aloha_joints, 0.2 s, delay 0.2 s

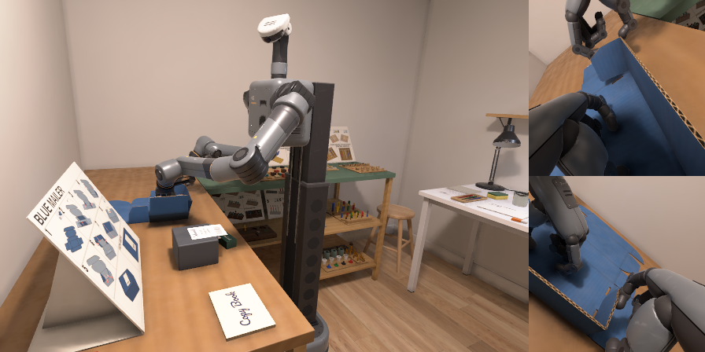R joints -26 20 -23 132 -9 -61 25, 411 -205 58, 9 0 -100, 100 3 9, 22, tips 17 20 108, 26 73 109, 6 44 75, -13 40 67. L joints 41 32 -67 96 63 -48 -22, 477 -53 2, 0 -1 -100, -12 99 -1, 28, tips 17 -16 108, 27 -76 109, 6 -44 75, -13 -40 66. Torso joints 748. Base. Camera 551 1112 452, -37 -89 -25, -93 37 4
[0.708, 0.558, -1.166, 1.676, 1.094, -0.832, -0.377, 0.29, 0.017, -0.016, 0.108, 0.027, -0.076, 0.109, 0.006, -0.044, 0.075, -0.013, -0.040, 0.066, -0.452, 0.346, -0.409, 2.296, -0.149, -1.073, 0.437, 0.23, 0.017, 0.020, 0.108, 0.026, 0.073, 0.109, 0.006, 0.044, 0.075, -0.013, 0.040, 0.067, 0.748, 0.000, 0.000, 0.000]

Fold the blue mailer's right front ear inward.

[0.701, 0.537, -1.184, 1.632, 1.084, -0.817, -0.387, 0.37, 0.017, -0.015, 0.111, 0.028, -0.089, 0.113, 0.006, -0.044, 0.075, -0.013, -0.040, 0.066, -0.413, 0.287, -0.489, 2.254, -0.241, -1.101, 0.472, 0.23, 0.017, 0.020, 0.108, 0.026, 0.073, 0.109, 0.006, 0.044, 0.075, -0.013, 0.040, 0.067, 0.746, 0.000, 0.000, 0.000]
